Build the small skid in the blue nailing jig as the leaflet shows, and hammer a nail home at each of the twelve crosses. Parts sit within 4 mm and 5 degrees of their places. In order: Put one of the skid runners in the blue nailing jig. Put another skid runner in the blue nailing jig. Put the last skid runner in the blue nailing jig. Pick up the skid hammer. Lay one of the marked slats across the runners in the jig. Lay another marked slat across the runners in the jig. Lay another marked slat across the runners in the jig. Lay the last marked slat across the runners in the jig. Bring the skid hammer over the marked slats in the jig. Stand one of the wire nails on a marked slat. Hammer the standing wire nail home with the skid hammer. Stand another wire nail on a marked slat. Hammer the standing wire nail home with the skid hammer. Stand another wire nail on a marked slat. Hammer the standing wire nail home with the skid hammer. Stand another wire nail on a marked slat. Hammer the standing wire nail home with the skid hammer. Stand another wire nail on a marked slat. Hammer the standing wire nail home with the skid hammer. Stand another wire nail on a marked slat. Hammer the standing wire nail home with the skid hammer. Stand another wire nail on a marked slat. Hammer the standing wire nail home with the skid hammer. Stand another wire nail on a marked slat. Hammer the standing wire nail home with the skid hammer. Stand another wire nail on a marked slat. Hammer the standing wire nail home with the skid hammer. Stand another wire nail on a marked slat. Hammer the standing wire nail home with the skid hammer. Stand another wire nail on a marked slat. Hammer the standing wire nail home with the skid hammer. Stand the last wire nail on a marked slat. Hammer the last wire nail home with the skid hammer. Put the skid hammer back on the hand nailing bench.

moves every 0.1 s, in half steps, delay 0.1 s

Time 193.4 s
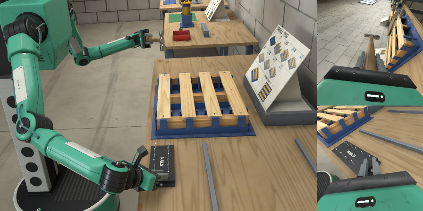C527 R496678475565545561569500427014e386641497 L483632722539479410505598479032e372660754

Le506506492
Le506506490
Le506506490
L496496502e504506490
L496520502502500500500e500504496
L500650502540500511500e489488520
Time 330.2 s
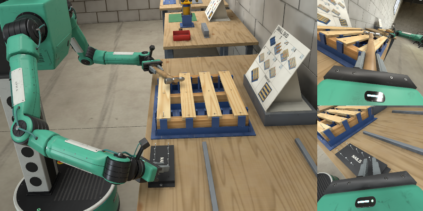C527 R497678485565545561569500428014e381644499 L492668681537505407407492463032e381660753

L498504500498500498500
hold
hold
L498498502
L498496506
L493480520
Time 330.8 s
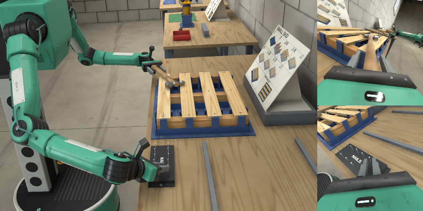C527 R497678485565545561569500428014e381644499 L492668681537505407407493463060e381661752

L483462536
L474448557498500494500
L470442571494500488500
L474450565494500488500
L479464547496500492500
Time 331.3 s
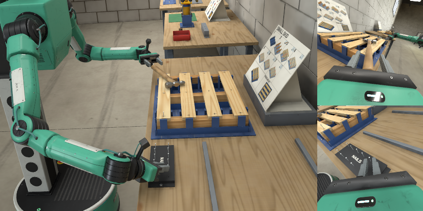C527 R497678485565545561569500428014e381644499 L487658692537502407407496463060e375656759

L489480526
L496492508498500498500
hold
hold
hold
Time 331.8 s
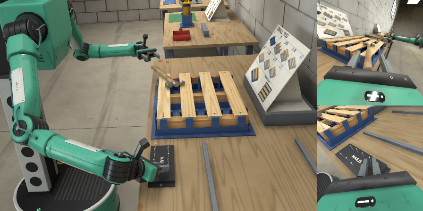C527 R497678485565545561569500428014e381644499 L485653699538498407407499462060e372655761

hold
L498502502
L498504500
hold
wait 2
L506518484500500502500
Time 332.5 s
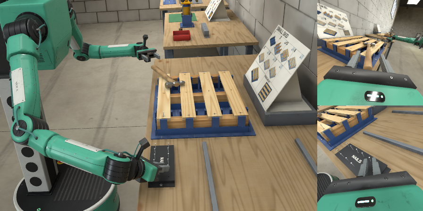C527 R497678485565545561569500428014e381644499 L485654699538498407407499462060e372655760

L511540468498500504500
L517548454496500504500
L519544449498500504500
L517532452500500504500
L515516458
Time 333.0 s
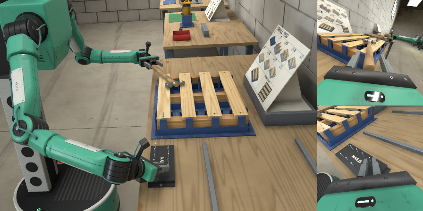C527 R497678485565545561569500428014e381644499 L488664689537498407407495463060e376660754

L513508464
L511504470500500500500
L508500482
hold
hold
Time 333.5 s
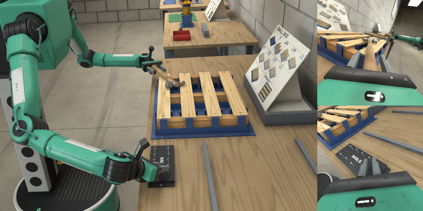C527 R497678485565545561569500428014e381644499 L492666680537498407407494463060e380663749

hold
L498498502500500500460
L498498502500500500460
L498498502500500500460
L498498502500500500468
hold
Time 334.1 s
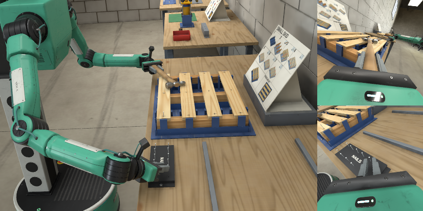C527 R497678485565545561569500428014e381644499 L492666680537498407407494463032e380663749

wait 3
L498498502502500494500e502498502
L496496500506500484500
L494492500509498476500
L492486500513498468500
L492484500515500464500
